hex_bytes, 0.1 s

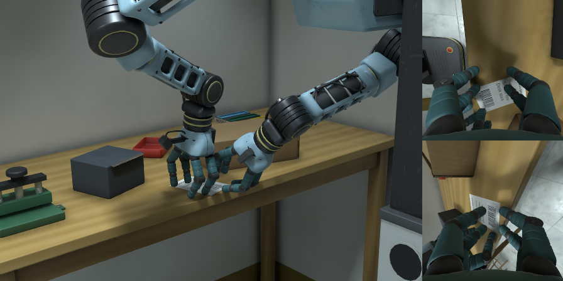R 24 447 1231, -58 71 41, 58 71 -40, 20, tips 19 -18 131, 19 18 131, -19 18 131, -19 -18 131. L -55 453 1208, -14 98 10, -63 -17 76, 44, tips 18 30 131, 19 -30 131, -19 -30 131, -19 29 131. Base. Camera 1274, -1 28 96, 100 2 0

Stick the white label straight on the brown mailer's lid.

800800800800800800D2D8008008008008008008008008008008008007F48038008008008009A5800800800800800800800800800800800800800800800
